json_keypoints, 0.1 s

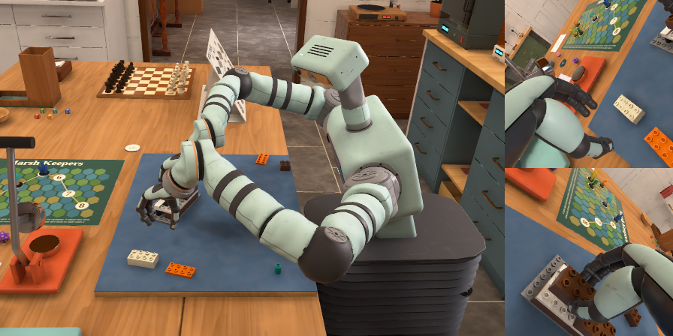R 594 38 103, 0 0 -100, 91 -41 0, 26, tips 13 20 104, 20 58 105, 6 58 105. L 592 273 169, 0 0 -100, -93 37 0, 39, tips 13 -13 105, 21 -65 106, 5 -65 105. Base. Camera 442 1098 775, -4 -87 -50, -100 3 3
{"right": {"points": [593.3, 37.9, 223.3, 572.9, 47.4, 103.2, 614.5, 28.6, 103.3], "thumb": [12.9, 20.0, 104.5], "index": [20.2, 58.2, 105.1], "middle": [6.0, 58.3, 105.2]}, "left": {"points": [591.6, 272.3, 288.8, 564.5, 283.5, 168.7, 619.6, 261.7, 168.9], "thumb": [12.9, -13.0, 104.6], "index": [20.6, -65.0, 105.5], "middle": [5.5, -64.8, 105.5]}, "base": [0.0, 0.0, 0.000]}

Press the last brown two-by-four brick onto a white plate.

{"right": {"points": [591.9, 41.4, 204.5, 578.1, 48.4, 84.5, 606.6, 35.8, 84.6], "thumb": [16.0, 47.7, 94.5], "index": [18.7, 44.1, 100.8], "middle": [5.0, 43.9, 99.8]}, "left": {"points": [591.7, 271.9, 288.9, 564.6, 283.3, 168.8, 619.7, 261.4, 168.9], "thumb": [12.8, -13.2, 104.6], "index": [20.6, -64.5, 105.5], "middle": [5.4, -65.6, 105.4]}}
